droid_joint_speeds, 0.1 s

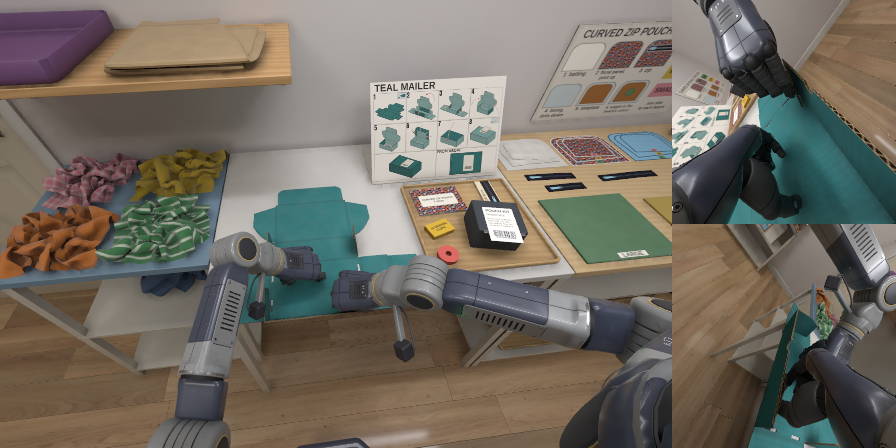R joints 58 59 -113 108 48 -40 -25, 416 -79 865, 34 -7 -94, 18 98 -1, 2, tips 15 35 124, 16 59 125, 7 44 70, -10 41 62, -22 39 57. L joints -15 22 4 78 33 -77 -84, 504 17 837, 29 0 -96, -3 100 -1, 38, tips 13 -8 124, 14 -78 125, 7 -44 73, -10 -40 65, -21 -40 58. Torso joints 630. Base. Head -7 49. Camera 104 -10 1489, 66 -8 -75, -12 -99 0

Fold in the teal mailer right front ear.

[-0.01, 0.00, 0.00, -0.03, 0.01, 0.02, -0.01, 0.97, 0.000, 0.000, 0.000, -0.001, 0.009, -0.001, 0.000, 0.000, 0.000, 0.000, -0.001, 0.011, 0.000, 0.000, 0.000, 0.00, 0.00, 0.00, 0.00, 0.00, 0.00, 0.00, 0.61, 0.000, 0.000, 0.000, 0.000, 0.000, 0.000, 0.000, 0.000, 0.000, 0.000, 0.000, 0.000, 0.000, 0.000, 0.000, 0.000, 0.000, 0.000, 0.00, 0.00, 0.00]
